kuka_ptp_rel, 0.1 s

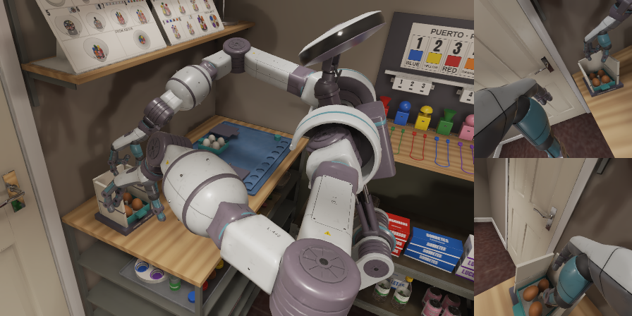R joints 125 22 -112 97 64 -41 73, 768 143 209, -3 21 -98, 92 39 5, 29, tips 22 24 153, 22 92 155, 9 54 93. L joints 82 94 -52 133 70 -65 45, 547 418 304, 1 0 -100, -100 -1 -1, 119, tips 22 14 152, 30 -130 154, 6 -130 154. Torso joints 472. Base. Camera 94 1073 931, 23 -83 -51, -95 -29 5

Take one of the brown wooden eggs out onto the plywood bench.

R: PTP_REL {A1 -0.37, A2 -0.32, A3 -0.03, A4 -0.04, A5 -0.96, A6 -0.11, A7 0.72}
R: GRIP(29.5)
L: PTP_REL {A1 0.19, A2 0.22, A3 0.18, A4 0.02, A5 0.31, A6 0.05, A7 -0.16}
SET_torso({t1 -1.6})
